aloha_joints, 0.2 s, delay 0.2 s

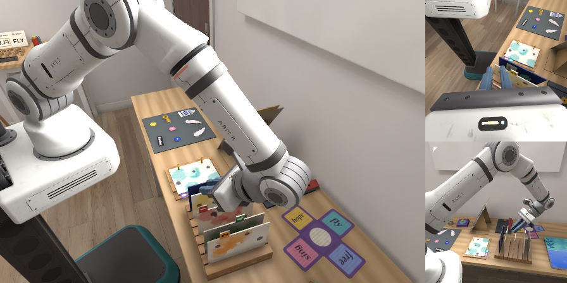R joints 71 52 84 10 94 5, 245 -414 206, -10 78 -62, 99 16 5, 16. Torso joints 602. Base. Camera -20 -722 669, 53 58 -62, 73 -69 -2
[1.231, 0.911, 1.467, 0.166, 1.648, 0.087, 0.14, 0.602, 0.000, 0.000, 0.000]

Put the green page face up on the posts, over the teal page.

[1.109, 1.017, 1.220, -0.056, 1.765, -0.144, 0.14, 0.602, 0.000, 0.000, 0.000]
